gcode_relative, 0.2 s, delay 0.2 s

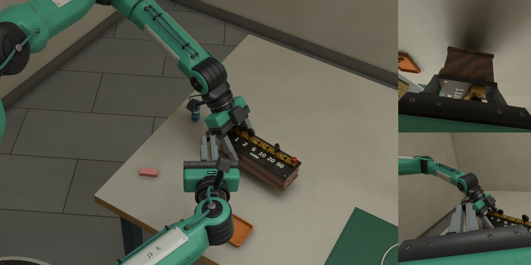R 526 328 1031, -43 90 -1, 90 43 -2, 7. L 560 495 863, 56 -18 -81, 29 96 -2, 70. Camera 816 -473 1942, -25 65 -72, 92 38 2

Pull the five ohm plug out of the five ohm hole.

T1 G91 G1 X0.0 Y0.0 Z0.0 A0.0 B0.0 C0.0 S0.0
T2 G91 G1 X0.6 Y2.3 Z-12.1 A0.4 B0.0 C3.6 S59.9
